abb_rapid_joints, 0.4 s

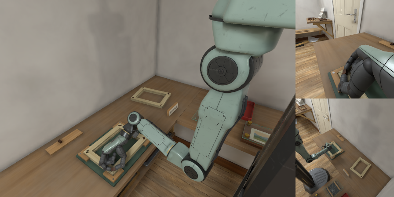R joints -1 -4 105 51 -95 -32, 395 197 32, -44 37 -82, 61 79 3, 6, tips 23 37 128, 24 72 131, 8 53 85, -13 48 76. Torso joints 728. Base. Camera -26 414 720, 57 -62 -54, -73 -68 1
MoveAbsJ [-0.9,-3.8,105.3,50.8,-95.5,-31.7], vmax, fine, tool0;
g_MoveTo 6.4;
Set_thumb [22.6,36.7,128.3];
Set_index [24.0,71.8,130.7];
Set_middle [8.3,52.5,84.9];
Set_ring [-13.3,48.4,75.6];
Set_torso [727.9];
Set_base [0.0,0.0,0.0];

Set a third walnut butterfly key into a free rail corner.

MoveAbsJ [-0.9,-3.6,107.7,51.0,-97.1,-29.7], vmax, fine, tool0;
g_MoveTo 2.7;
Set_thumb [22.6,39.2,127.8];
Set_index [24.1,68.4,129.2];
Set_middle [8.3,52.5,80.8];
Set_ring [-13.3,48.9,72.2];
